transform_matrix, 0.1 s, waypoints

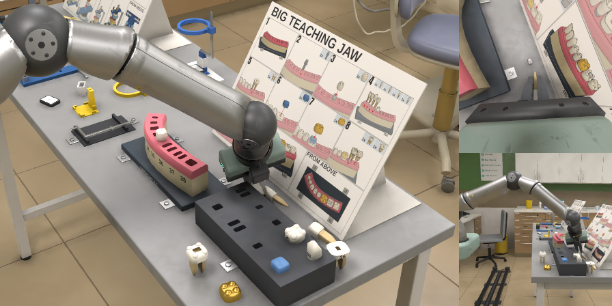R 743 -30 20, 30 43 -85, 94 -28 19, 7. Camera 112 -910 809, 46 69 -56, 83 -55 0
matrix: 0.153 0.941 0.301 0.743 0.858 -0.277 0.432 -0.030 0.490 0.192 -0.850 0.020; gripper: 0.007

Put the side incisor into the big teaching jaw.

matrix: 0.153 0.941 0.301 0.743 0.858 -0.277 0.432 -0.030 0.490 0.192 -0.850 0.040; gripper: 0.000
